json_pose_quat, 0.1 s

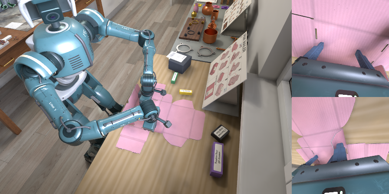R 533 -113 57, -1 28 -96, 3 -96 -29, 0. L 440 14 15, -8 0 -100, 3 -100 0, 102. Base. Camera 735 -616 862, -28 61 -74, 93 37 -5
{"right": {"position": [0.533, -0.113, 0.057], "rotation": [0.144, -0.989, -0.018, 0.005], "gripper": 0.000}, "left": {"position": [0.440, 0.014, 0.015], "rotation": [0.001, 0.999, 0.017, -0.042], "gripper": 0.102}, "base": [0.000, 0.000, 0.000]}

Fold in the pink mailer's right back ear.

{"right": {"position": [0.534, -0.088, 0.041], "rotation": [0.178, -0.984, -0.017, 0.007]}, "left": {"position": [0.440, 0.015, 0.001], "rotation": [0.000, 0.999, 0.020, -0.045], "gripper": 0.104}}
